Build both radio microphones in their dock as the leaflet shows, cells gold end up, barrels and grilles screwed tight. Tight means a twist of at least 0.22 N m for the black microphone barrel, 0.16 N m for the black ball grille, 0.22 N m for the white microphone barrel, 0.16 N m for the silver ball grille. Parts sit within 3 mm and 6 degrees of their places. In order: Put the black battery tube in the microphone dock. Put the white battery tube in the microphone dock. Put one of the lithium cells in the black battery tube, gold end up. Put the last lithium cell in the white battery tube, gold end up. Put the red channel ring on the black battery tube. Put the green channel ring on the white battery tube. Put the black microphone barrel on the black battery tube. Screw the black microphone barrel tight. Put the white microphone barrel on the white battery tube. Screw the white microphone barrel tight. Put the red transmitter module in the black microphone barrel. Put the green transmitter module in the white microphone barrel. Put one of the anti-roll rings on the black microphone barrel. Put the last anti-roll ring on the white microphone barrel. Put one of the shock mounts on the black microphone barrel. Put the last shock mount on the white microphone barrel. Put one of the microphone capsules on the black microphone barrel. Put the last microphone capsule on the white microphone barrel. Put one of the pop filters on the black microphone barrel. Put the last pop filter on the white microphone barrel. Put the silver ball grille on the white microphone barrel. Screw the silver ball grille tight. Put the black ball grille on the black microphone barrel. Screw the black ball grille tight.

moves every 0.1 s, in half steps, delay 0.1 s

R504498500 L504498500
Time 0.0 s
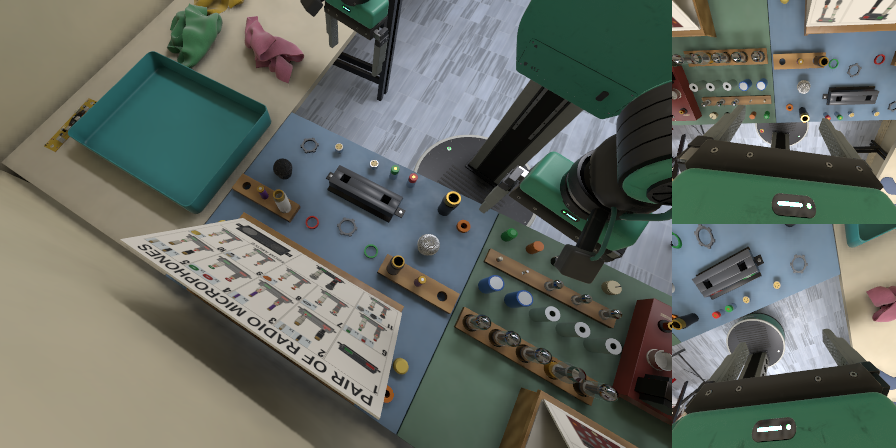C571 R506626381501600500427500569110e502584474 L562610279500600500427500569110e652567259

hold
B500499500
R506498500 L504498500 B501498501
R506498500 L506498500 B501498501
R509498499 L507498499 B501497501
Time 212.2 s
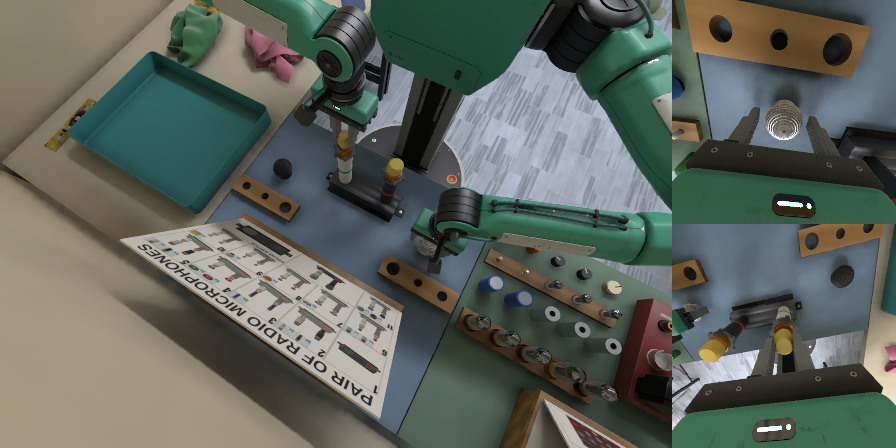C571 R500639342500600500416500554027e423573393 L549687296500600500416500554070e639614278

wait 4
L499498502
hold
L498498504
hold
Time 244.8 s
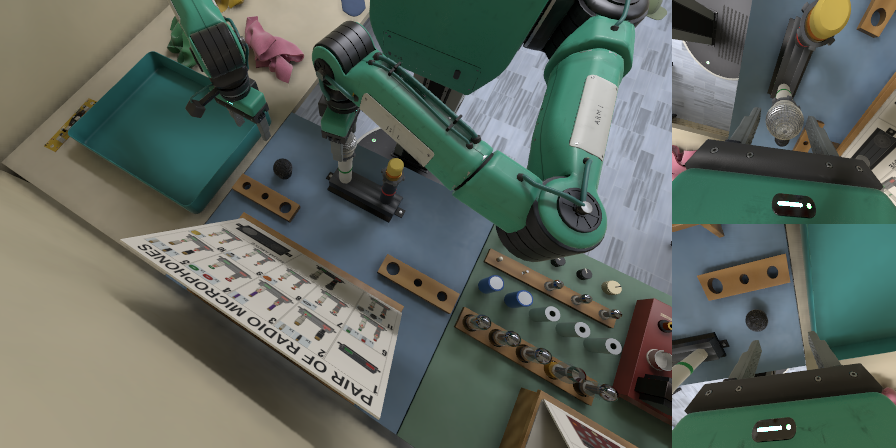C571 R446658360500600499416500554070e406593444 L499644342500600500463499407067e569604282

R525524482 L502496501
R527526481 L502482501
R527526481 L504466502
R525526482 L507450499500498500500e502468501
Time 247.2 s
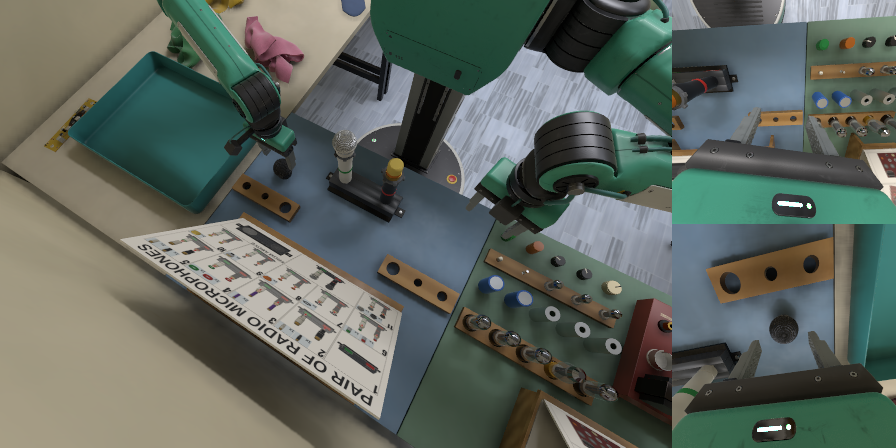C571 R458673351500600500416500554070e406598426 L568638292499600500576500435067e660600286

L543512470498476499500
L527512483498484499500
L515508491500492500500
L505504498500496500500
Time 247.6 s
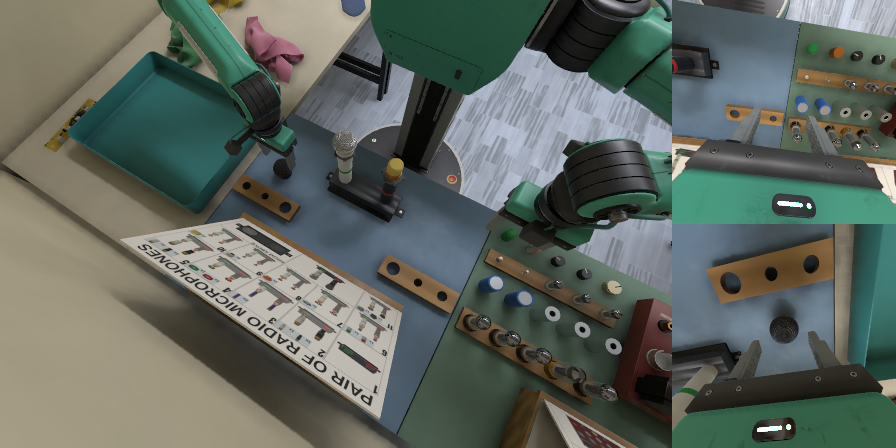C571 R458673351500600500416500554070e406598426 L575641287499600500584500445067e667602290

L502502501
hold
hold
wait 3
L497498503
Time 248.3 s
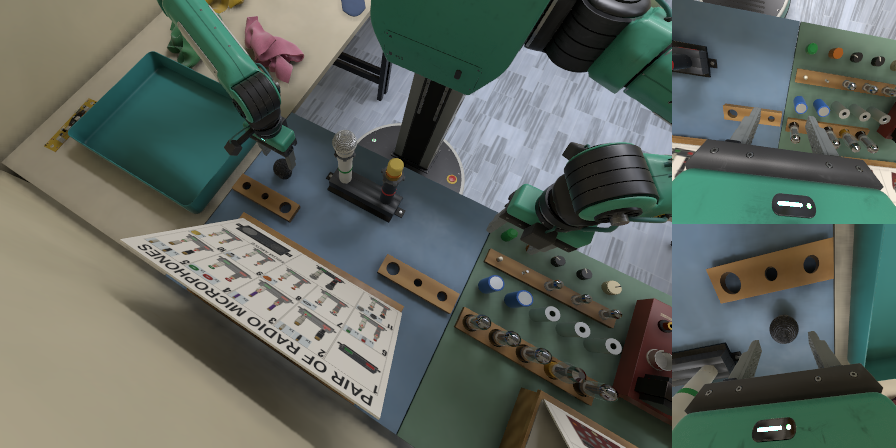C571 R458673351500600500416500554070e406598426 L575641287500600500584500446067e667602291

R498498504
hold
hold
hold
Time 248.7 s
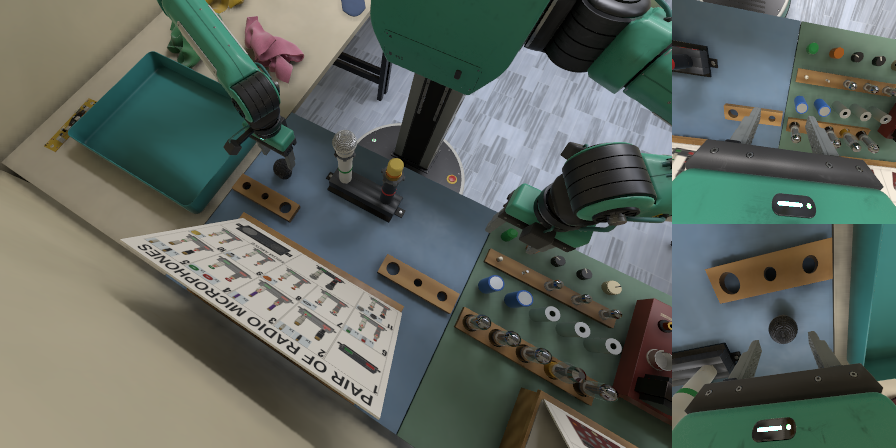C571 R458673352500600500416500554070e406598426 L574641287500600500584500446067e666602290

R502520501
R502542501
R501552503
R499548502
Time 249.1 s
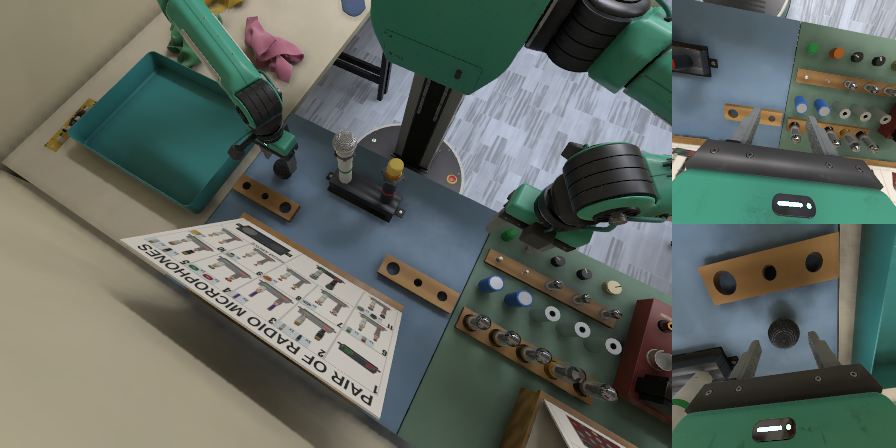C571 R458681351500600500416500554070e406601425 L574641287500600500584500446067e666602290

R501536503
R501522503
R501512503
hold
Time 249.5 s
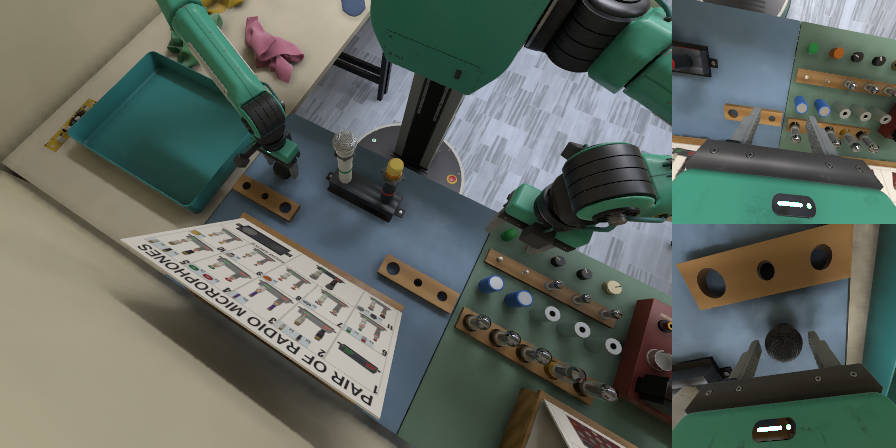C571 R458687352500600500416500554070e406604424 L574641287500600500584500446067e666602290

R499500502
R500500500500500500460
R502500501500500500460
R501498503500500500460
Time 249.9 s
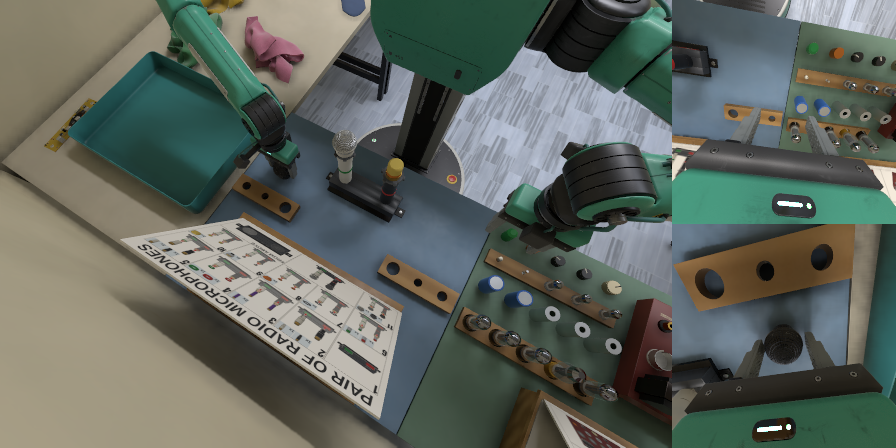C571 R458687351500600500416500554050e406604424 L574641287500600500584500446067e666602290

R501498503500500500490
R501498503500500500490
R501498503500500500490
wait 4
R500482500500498500500
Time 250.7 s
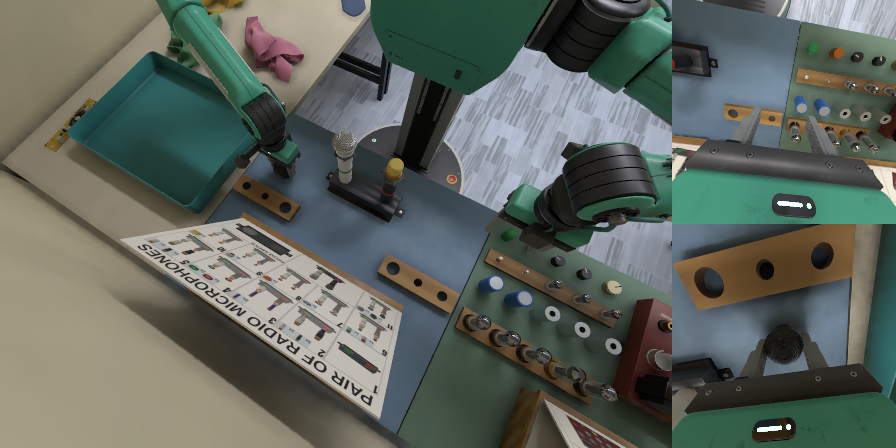C571 R458687352500600500416500554049e406604424 L574641287500600500584500446067e666602290

R500462500500496500500e498476504
R502438501500488500500
R501420503500480500500
R499404502500474500500 L501500503
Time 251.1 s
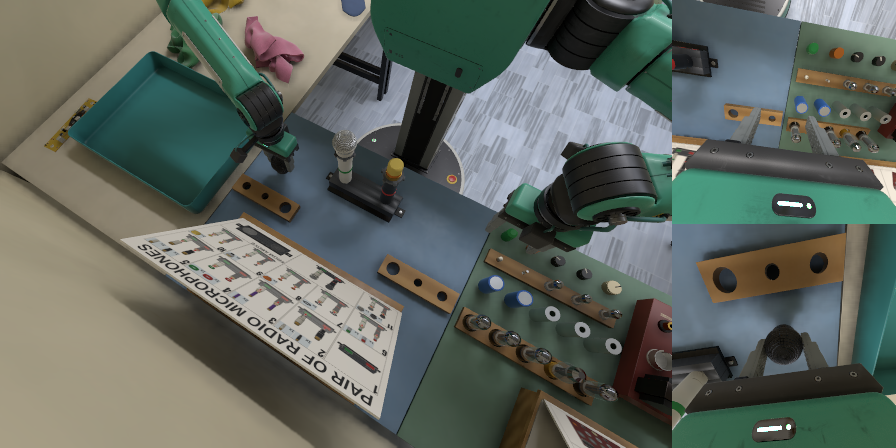C571 R458675352500600500411500546049e406598426 L574641287500600500584500446067e667601290

R499394502501472498500
R502392501501470498500e507450509
R504392500500470500500
R510390498502472501500
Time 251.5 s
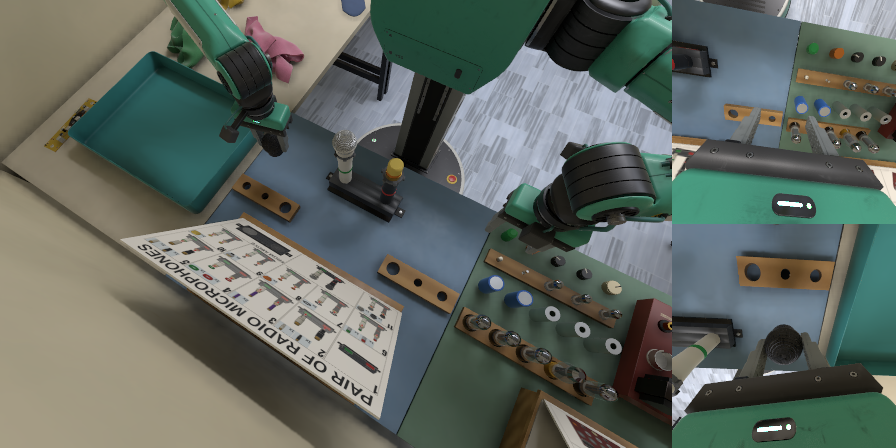C571 R458652351500600500403500526049e407588429 L574641287500600500584500446067e666602290

R520392493502472501500
R539406486500470500500
R559418477500472500500e520454448
R578440470500472500500e529454426
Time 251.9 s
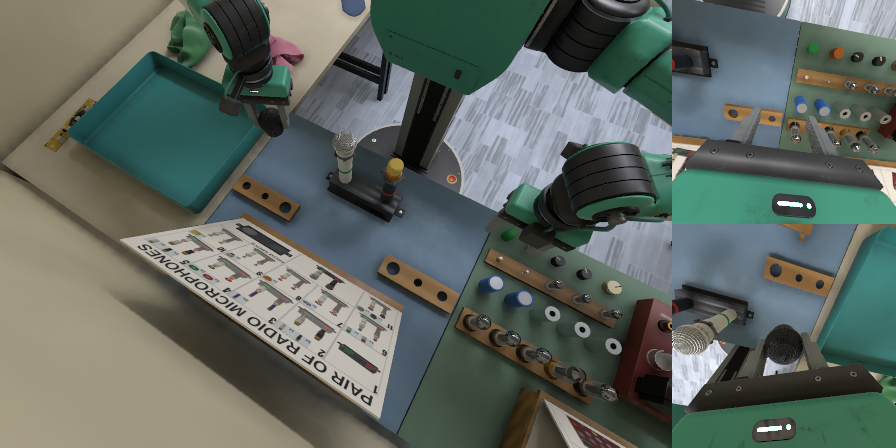C571 R466632348500600500400500504049e410579423 L574641287500600500584500446067e666602290

R593462465500470500500e532464414
R599482461500470500500e534476408
R601494462501472498500e543482403
R601500462499472497500e547488405
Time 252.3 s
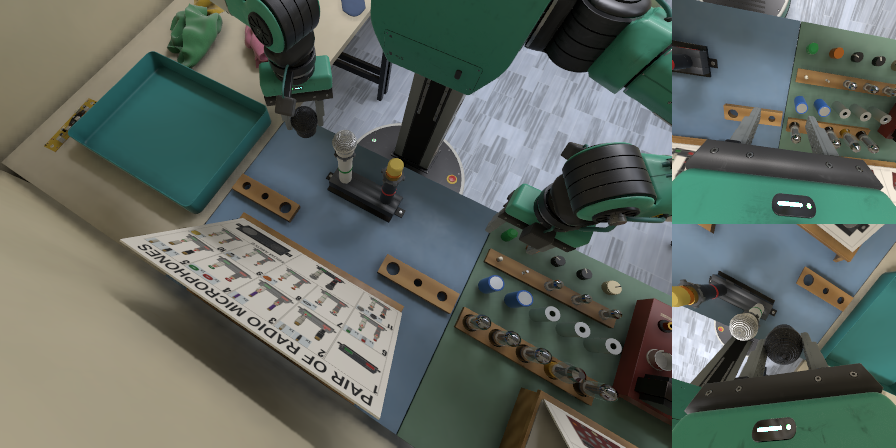C571 R487627340500600501402500482049e418572403 L574641287500600500584500446067e666602290

R601502462498470499500e552490407
R601502462498470499500e559494407
R601502462498472499500e563496412
R599504461500472500500e566498415
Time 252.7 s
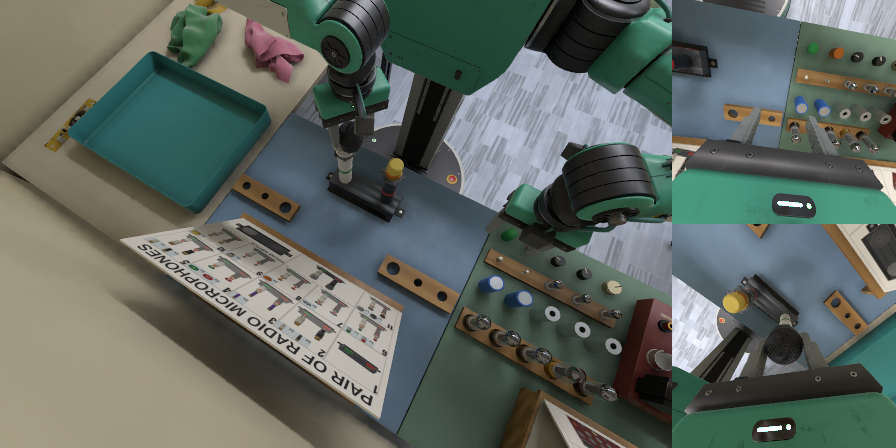C571 R511628330500600501409500459049e431570383 L574641287500600500584500446067e666602290

R595506464500472500500e570502421
R577508472498476499500e558504440
R555510482498482499500
R530510491498490499500
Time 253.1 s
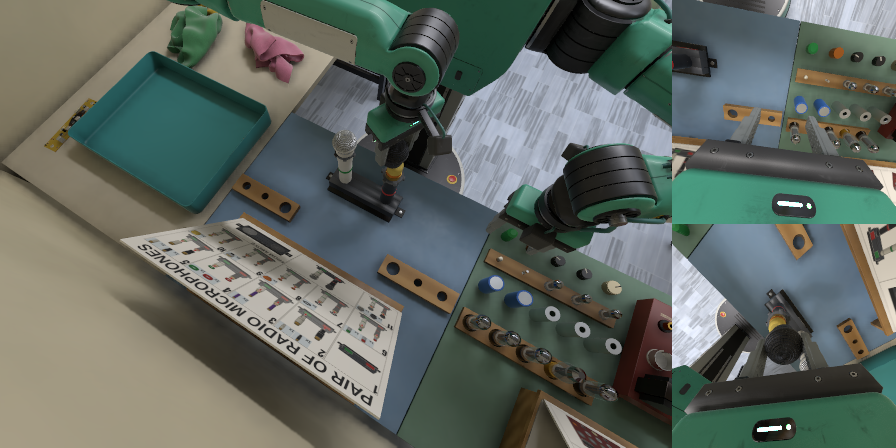C571 R526630324500600501417500445049e444570369 L575641287499600500584500446067e666602290

R514510497498494499500
R504506500
hold
R501500503
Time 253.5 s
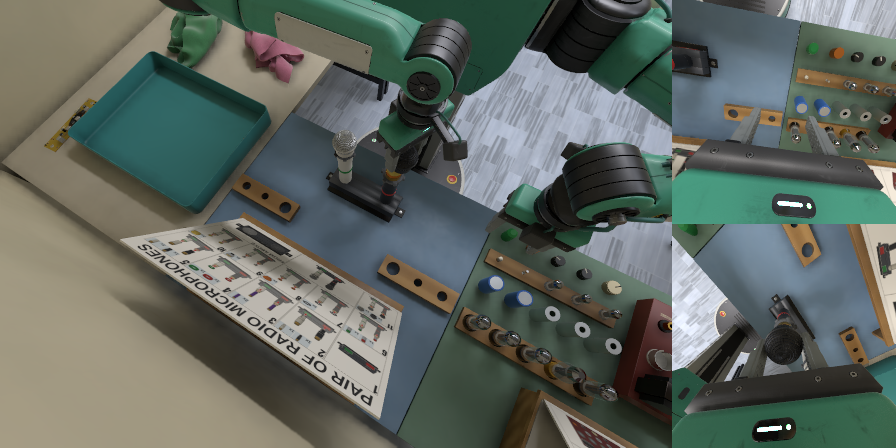C571 R528631324500600500418500443049e446571368 L574641287500600500584500446067e666602290

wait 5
R498498504
hold
hold
R498498504
hold
R498498504
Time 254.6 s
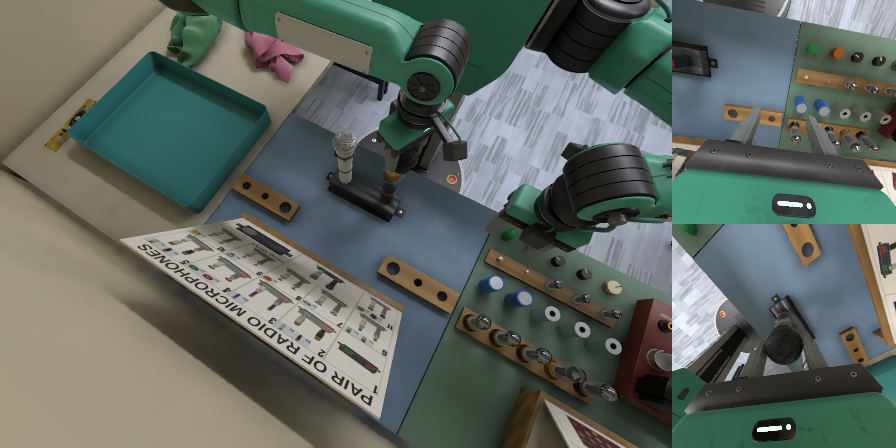C571 R527631324500600500417500443049e445571368 L574641287499600500584500446067e666602290

R495502511
R491506516
R489508515
R493508512
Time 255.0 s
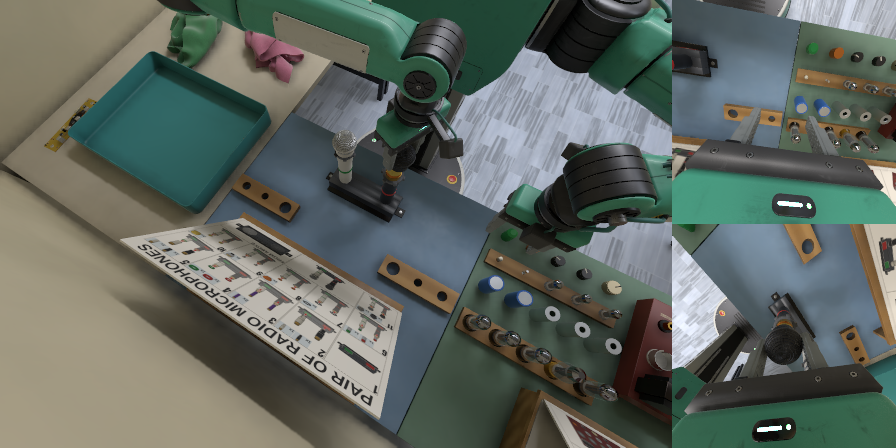C571 R526633326500600500417500444049e444572369 L574641287499600500584500446067e666602290

R497514507
R500520504
R500522504
R498524504
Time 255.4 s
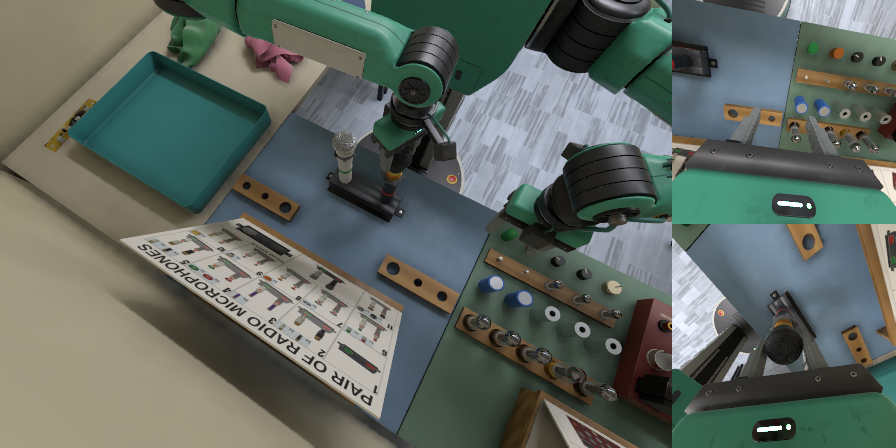C571 R526637327500600500418500443049e443574368 L574641287499600500584500446067e666602290

R499524502
R499522502
R499516502
R498508504
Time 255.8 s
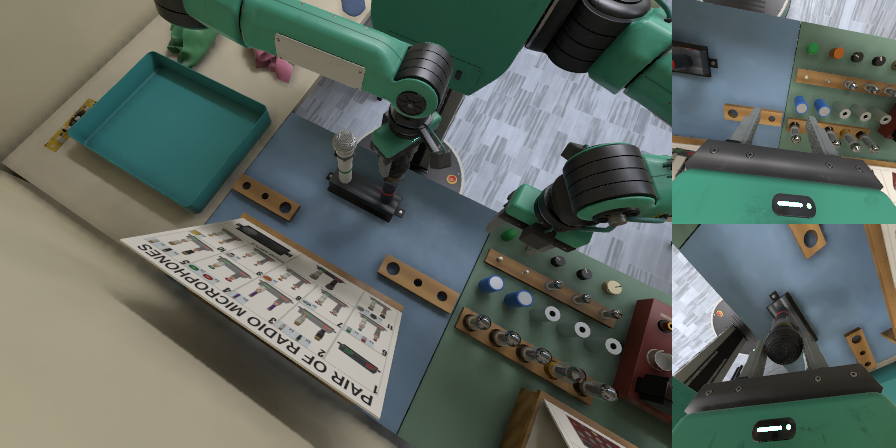C571 R526642327500600500417500444049e443577368 L574641287499600500584500446067e666602290

R500506504
R501506503
R499508502
R499508502
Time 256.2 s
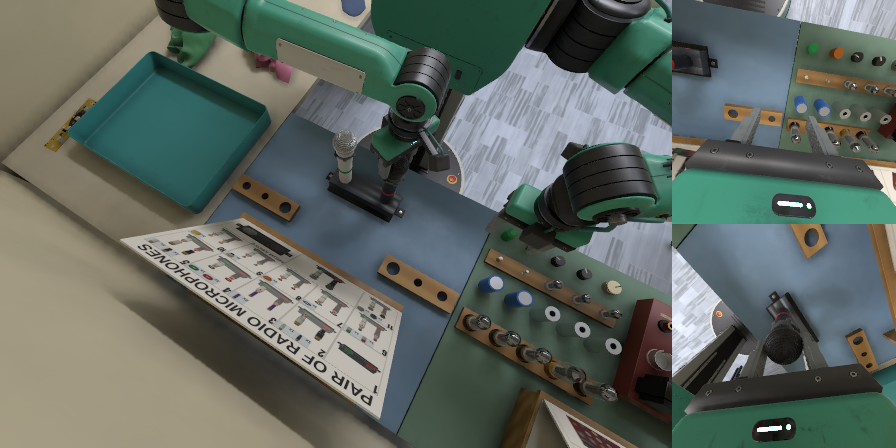C571 R526644327500600500417500444049e443578367 L574641287499600500584500446067e666602290

R498504504
hold
hold
hold
R499500502500546500500e504486502
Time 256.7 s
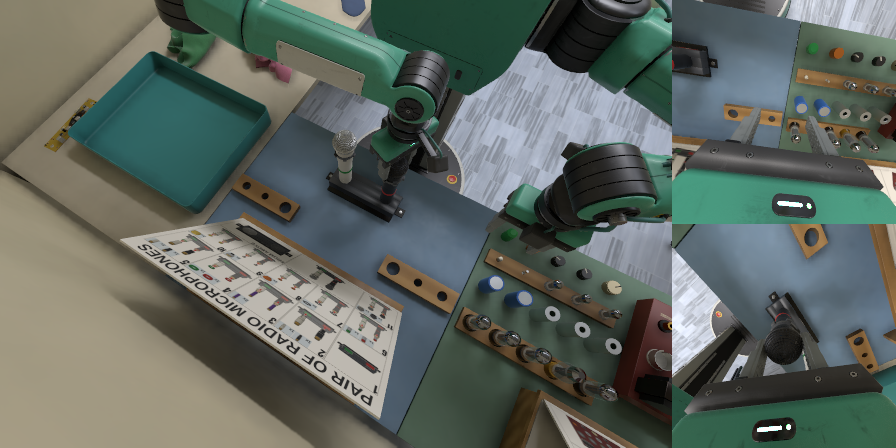C571 R526644327500600500417500444049e443578367 L574641287499600500584500446067e666602290

R499500502500592500500
R500500504500610500500e509472504
R498500504498612499500
R499500502498612499500e510468507
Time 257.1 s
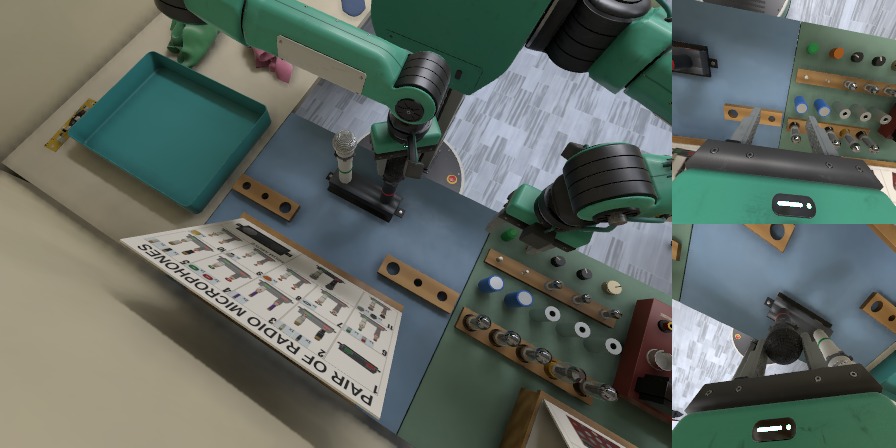C571 R526644327500600500400500504049e444572368 L574641287499600500584500446067e666602290

R499500502498612499500
R499500502498612499500
R498500504498612499500e512468507
R499500502498612499500
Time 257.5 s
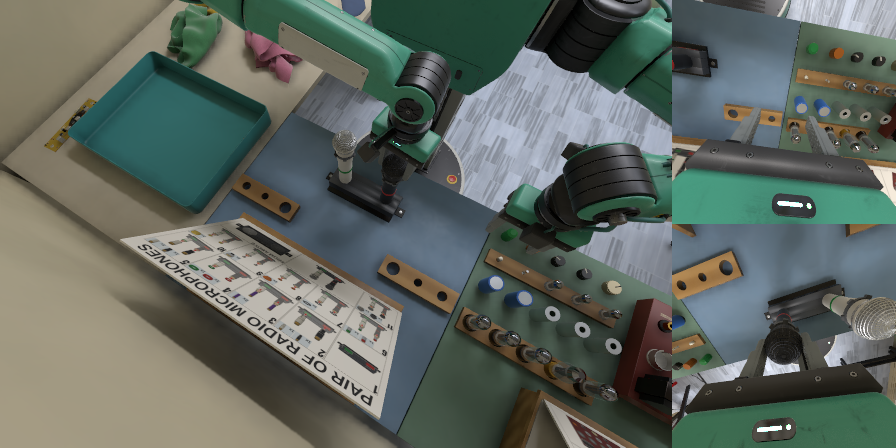C571 R526644327500600501436499577049e447565370 L574641287499600500584500446067e666602290

R499498502498612499500e516464509
R499498502498612499500
R499498502498612499500e521460511
R499498502496612498500
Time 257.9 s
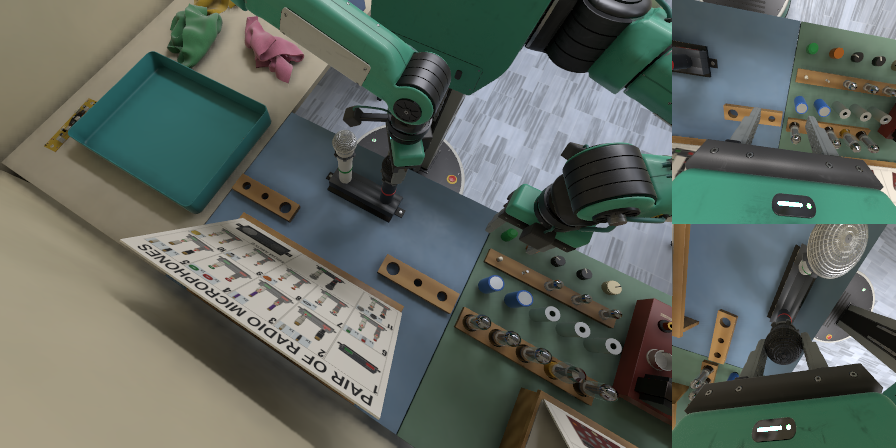C571 R526644327500600501515499599049e451557372 L574641287500600500584500446067e666602290

R499498502496612500500
R499498502497612501500e530456511
R497498501497612501500
R497498501497610501500e540452513
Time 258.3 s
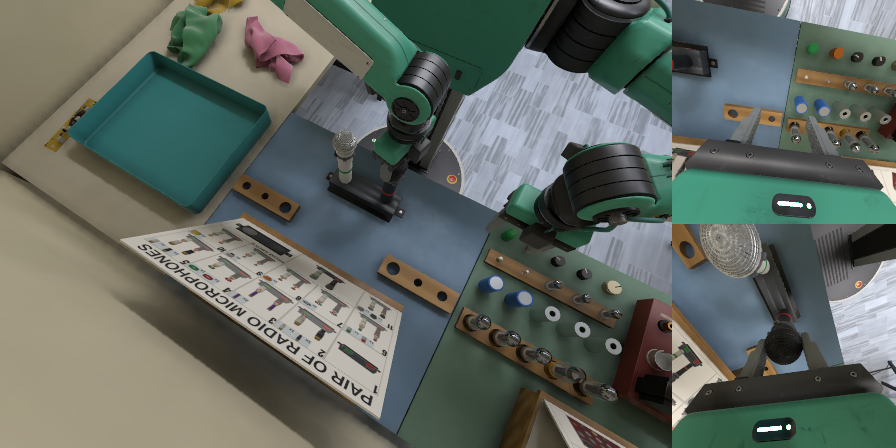C571 R526644327501600501583499555049e457548374 L574641287500600500584500446067e666602290

R499496502497610501500
R498496504497612501500
R498496504497612501500e555454514
R499496502500612500500
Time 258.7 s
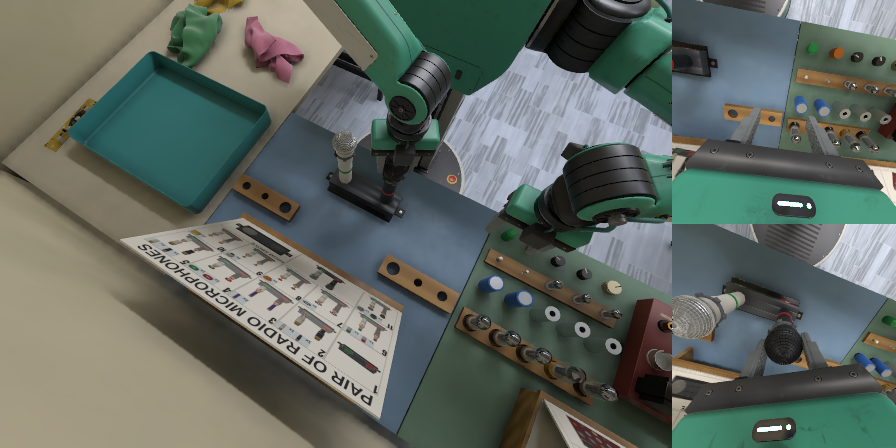C571 R526645327501600500597499475049e467537378 L574641287500600500584500446067e666602290

R499496502500612500500
R501494503498612499500e569458516
R500494504498610499500
R501494503498610499500
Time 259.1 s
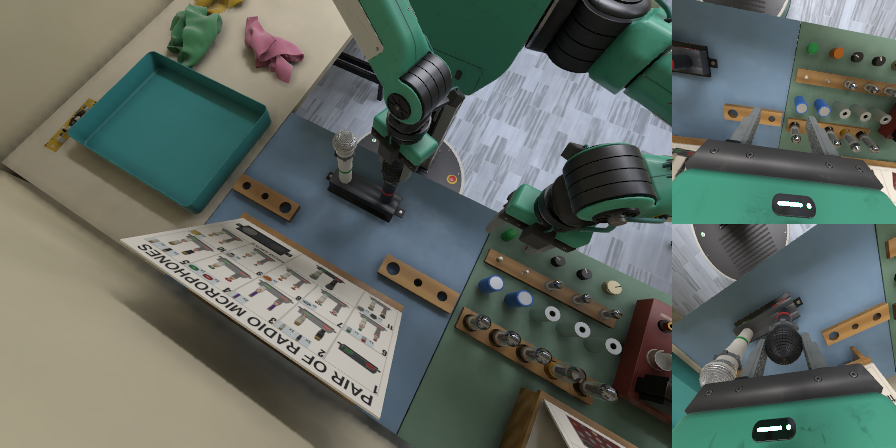C571 R526645327500600501547500411049e481528382 L574641287500600500584500446067e666602290

R499496502498610499500e556478511
R499496502498602499500e541486506
R499496502498586499516
R499496502498550499500
